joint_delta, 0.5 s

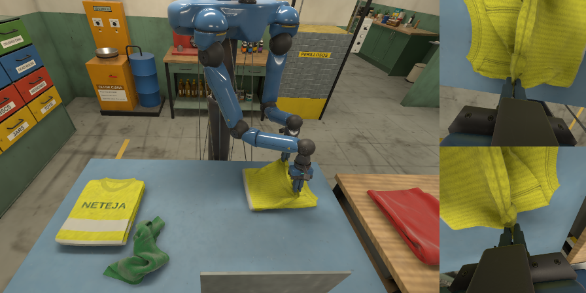R joints -22 23 81 -8 -95 -127, 580 -43 925, 20 -7 -98, 52 85 5, 9. L joints -24 -2 115 2 -105 -8, 408 64 925, 11 -8 -99, -53 -85 1, 7. Torso joints 756. Base. Camera 859 -720 1690, -61 46 -65, 57 82 5

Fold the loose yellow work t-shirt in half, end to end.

R479544367504588534500 L591527402563516425497 B500500500
